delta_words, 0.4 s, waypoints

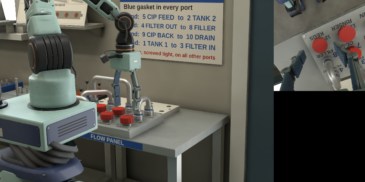R -47 415 1539, -1 100 0, -73 0 68, 78. Base. Camera 527, -1 24 97, 100 2 0

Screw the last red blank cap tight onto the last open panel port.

R right 1 up 81 near 10 ccw 38 open 2
